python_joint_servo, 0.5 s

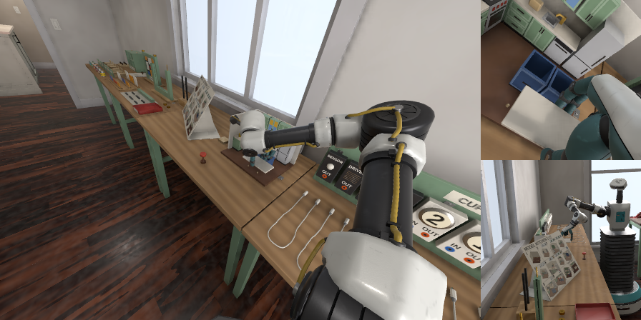R joints -8 113 116 70 -84 126, 438 -537 99, 0 1 -100, -1 -100 -1, 53, tips 15 12 124, 23 81 125, 6 81 125, -10 42 56, -22 42 51. Torso joints 199. Base. Head -45 30. Camera 145 -70 503, 51 -61 -61, -70 -71 13
arm.servo_j([-0.131, 1.976, 2.020, 1.229, -1.459, 2.205])
arm.gripper.move(0.053)
arm.move_thumb(0.015, 0.012, 0.124)
arm.move_index(0.023, 0.081, 0.125)
arm.move_middle(0.006, 0.081, 0.125)
arm.move_ring(-0.010, 0.042, 0.056)
arm.move_little(-0.022, 0.042, 0.051)
torso.move(0.199)
base.move(0.000, 0.000, 0.000)
head.move(-0.787, 0.523)

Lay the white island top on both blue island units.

arm.servo_j([-0.267, 2.097, 1.692, 1.356, -1.244, 1.996])
arm.gripper.move(0.038)
arm.move_thumb(0.016, 0.026, 0.123)
arm.move_index(0.023, 0.075, 0.125)
arm.move_middle(0.006, 0.074, 0.123)
arm.move_ring(-0.011, 0.042, 0.056)
arm.move_little(-0.021, 0.042, 0.051)
